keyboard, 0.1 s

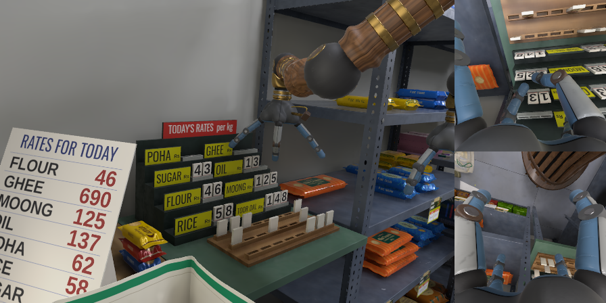R 604 256 928, 0 100 0, -98 0 -19, 195, tips 0 -110 179, 109 0 179, 0 109 179, -109 0 179. L 173 237 1148, -1 100 1, -17 1 -99, 15, tips 0 17 179, 145 0 158, 0 -18 179, -146 0 157. Base. Camera 436, 1 20 98, 100 -7 0

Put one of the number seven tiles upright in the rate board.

L> d7 f3 s8 e9
